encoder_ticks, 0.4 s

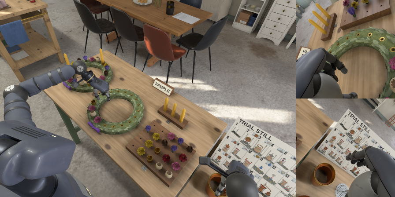R joints 92 82 -66 119 80 -83 37, 469 -363 216, 0 0 -100, 100 0 0, 96, tips 15 -12 123, 21 106 124, 4 106 125, -13 107 122, -28 104 102. L joints 59 75 -53 99 109 -70 -44, 493 354 85, 0 0 -100, -48 88 0, 27, tips 15 -18 124, 15 -76 126, 7 -44 69, -10 -41 60, -22 -40 54. Torso joints 648. Base. Camera 105 -287 869, 53 42 -73, 65 -76 4
3090,2977,1302,3407,2964,1101,2473,96,15,-12,123,21,106,124,4,106,125,-13,107,122,-28,104,102,2722,2906,1445,3169,3283,1249,1553,27,15,-18,124,15,-76,126,7,-44,69,-10,-41,60,-22,-40,54,648,0,0,2048

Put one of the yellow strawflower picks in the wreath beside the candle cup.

3089,2978,1302,3407,2963,1103,2472,96,15,-12,123,21,106,124,4,106,125,-13,107,122,-28,104,102,2761,2754,1429,3214,3145,1254,1743,27,15,-17,124,15,-76,125,7,-43,74,-10,-41,65,-22,-40,58,649,0,0,2048
